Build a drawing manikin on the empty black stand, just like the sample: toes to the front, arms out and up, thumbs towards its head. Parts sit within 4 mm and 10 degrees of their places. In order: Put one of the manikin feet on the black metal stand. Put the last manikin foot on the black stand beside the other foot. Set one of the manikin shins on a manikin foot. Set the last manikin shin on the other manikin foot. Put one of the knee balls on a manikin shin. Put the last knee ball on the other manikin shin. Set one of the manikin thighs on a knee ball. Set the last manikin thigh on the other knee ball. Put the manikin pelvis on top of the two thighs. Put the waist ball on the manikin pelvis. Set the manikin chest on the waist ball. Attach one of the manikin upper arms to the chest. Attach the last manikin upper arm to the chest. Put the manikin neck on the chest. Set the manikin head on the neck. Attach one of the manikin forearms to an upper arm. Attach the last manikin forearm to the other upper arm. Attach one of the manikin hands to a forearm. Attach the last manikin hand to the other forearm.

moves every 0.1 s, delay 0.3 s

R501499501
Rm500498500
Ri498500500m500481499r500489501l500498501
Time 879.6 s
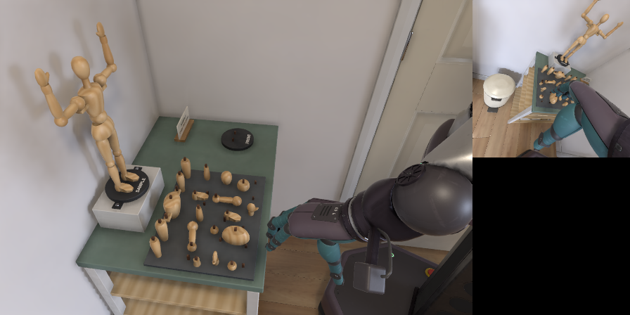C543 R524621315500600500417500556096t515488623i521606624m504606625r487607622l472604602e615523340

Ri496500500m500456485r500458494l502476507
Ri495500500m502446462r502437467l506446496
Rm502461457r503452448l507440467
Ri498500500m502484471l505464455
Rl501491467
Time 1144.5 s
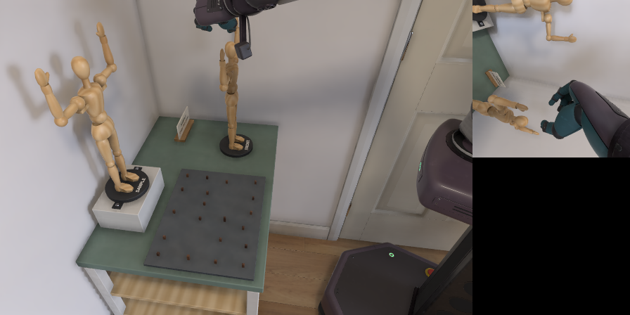C543 R489574435514558580402499518021t515522625i516572626m507543574r490540566l479539559e595519381

R501553496509500498500
R501541498506500499500
R502528499503500499500
R502515500
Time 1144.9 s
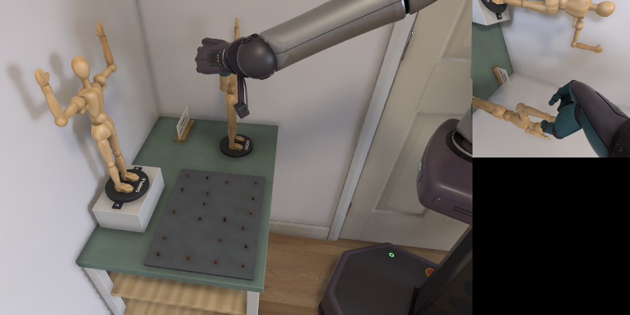C543 R488596432516546587402500518021t515522625i516572626m507543574r490540566l479539559e584526373

hold
hold
hold
hold
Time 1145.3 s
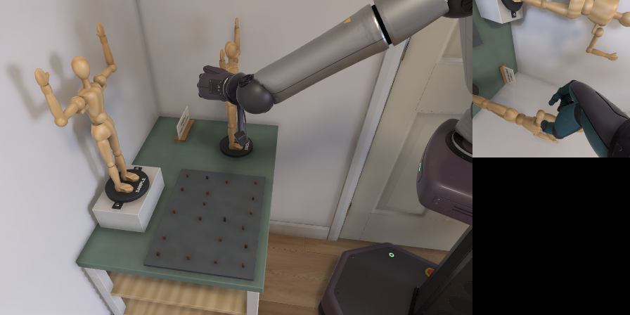C543 R488609432517541590402500518021t515522625i516572626m507543574r490540566l479539559e578532369

hold
R502499501
R502499502
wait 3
R503502507501500501500
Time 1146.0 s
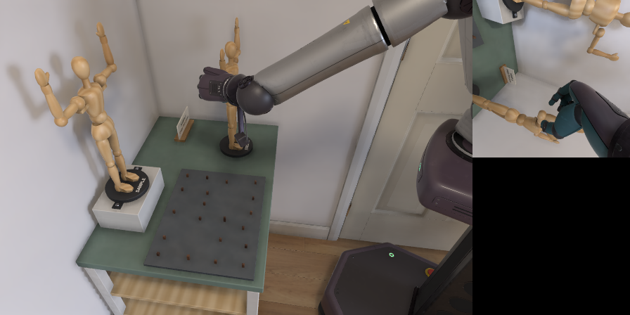C543 R488609432517541590402500518021t515522625i516572626m507543574r490540566l479539559e578532369

R504505513
R504507517
R504506516
R504505512
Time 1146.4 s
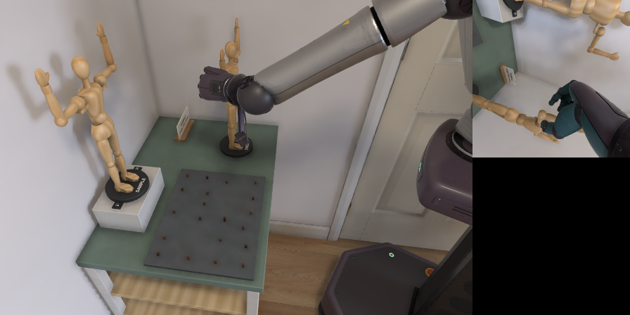C543 R489609433516540590402500518021t515522625i516572626m507543574r490540566l479539559e578532369

R503502508
R502501504
hold
R502499501
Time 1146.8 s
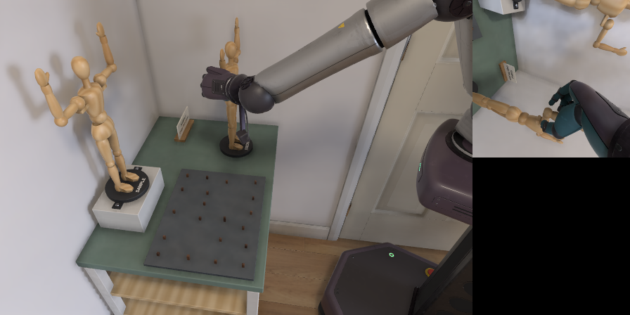C543 R490612439517540590402500518021t515522625i516572626m507543574r490540566l479539559e576533370

Rt500506500i500494500
hold
R501499500t500506500i500494500
Rt500505500i500494500
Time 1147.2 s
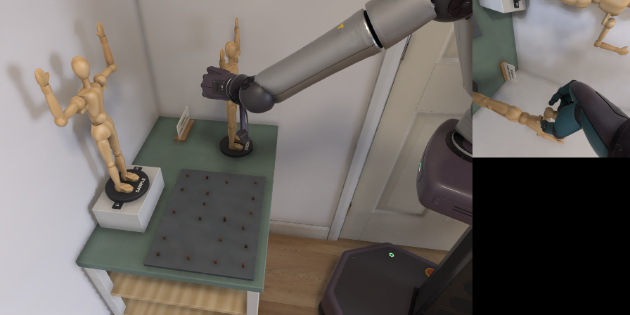C543 R490612439517540590402500518021t515522625i516571626m507543574r490540566l479539559e576533370

Rt500505500i500494500
Rt500502499i500496499
Rt501506498i501493498m500500498r500500498l500500499
Rm500500497r500500497l500500497
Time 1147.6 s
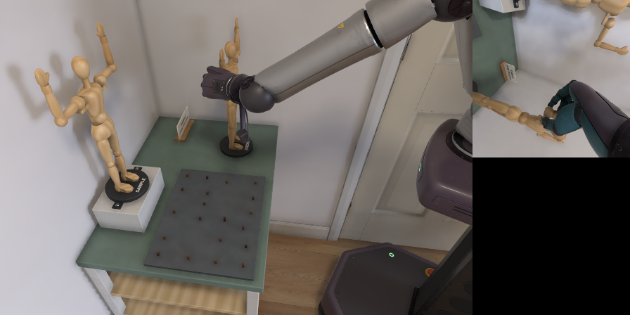C543 R490612439516540590402500518011t515528625i515565626m507543574r490540566l479539559e576533370

Rt501508498i501493498m500500497r500500497
R502499500500499500500m500500497r500500497l501500498
R503499500t500507499m500500497r500500497l501501498
R504499500500498500500
R504499500500498500500m500500497r500501498l500501498
